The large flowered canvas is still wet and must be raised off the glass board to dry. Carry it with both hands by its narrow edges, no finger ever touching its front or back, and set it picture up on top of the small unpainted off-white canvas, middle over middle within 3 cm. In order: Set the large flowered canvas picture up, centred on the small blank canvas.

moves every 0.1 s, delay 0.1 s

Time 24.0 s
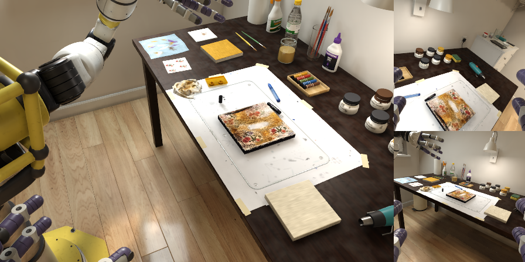C543 R446637323555515582584487447202t529383735i529616735m471616735r471384735e326711225 L513609510583530453464464414202t529617735i529383734m471383734r471617734e388681590

hold
Re495494494
Re489485486
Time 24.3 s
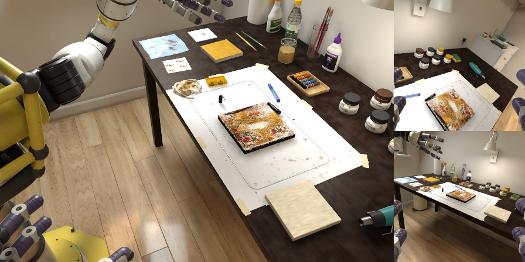C543 R446637323555515582584488447202t529383735i529616735m471616735r471384735e326711225 L513609510583530453464464414202t529617735i529383734m471383734r471617734e388681590

Re484479482
Re483477482
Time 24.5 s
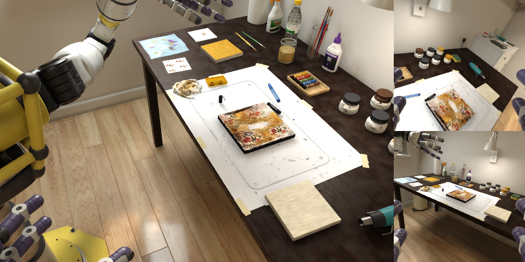C543 R446637323555515582584488447202t529383735i529616735m471616735r471384735e322706220 L513609510583530453464464414202t529617735i529383734m471383734r471617734e388681590

Re483477482
Re484476483
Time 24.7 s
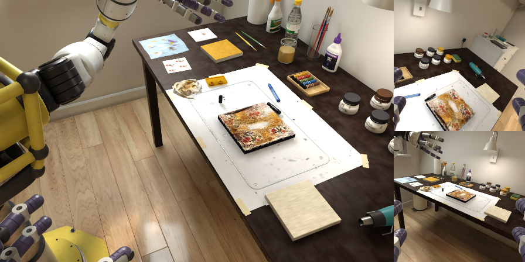C543 R446637323555515582584488447202t529383735i529616735m471616735r471384735e318701217 L513609510583530453464464414202t529617735i529383734m471383734r471617734e388681590

Re485476485
Re485475486
